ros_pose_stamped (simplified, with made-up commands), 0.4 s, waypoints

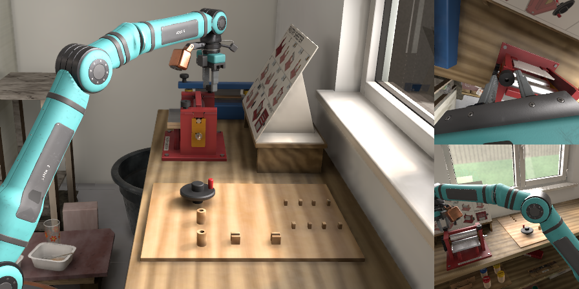R 323 853 970, 0 0 -100, 83 -56 0, 39. Base. Camera 994 -902 1459, -32 88 -35, 94 35 2
pose: {position: {x: 0.3226, y: 0.8532, z: 0.9698}, orientation: {x: 0.884, y: 0.467, z: 0.001, w: 0.000}}
gripper: {position: 0.0390}
base: {forward: 0.0000, left: 0.0000, turn_left: 0.000}

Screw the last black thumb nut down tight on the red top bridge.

pose: {position: {x: 0.3226, y: 0.8533, z: 0.9692}, orientation: {x: 0.973, y: 0.232, z: 0.000, w: 0.001}}
gripper: {position: 0.0033}
base: {forward: 0.0000, left: -0.0001, turn_left: 0.000}
